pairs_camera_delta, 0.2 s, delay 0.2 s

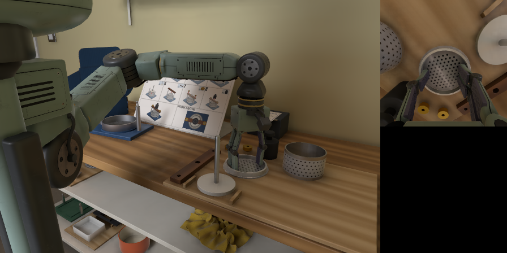R 151 90 726, 0 94 33, -97 9 -24, 64. Base. Camera 356, 0 -94 -33

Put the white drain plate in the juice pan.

position x=+0 y=+3 z=+1 grip=+21 | base forward=+0 left=+0 turn_left=+0.0
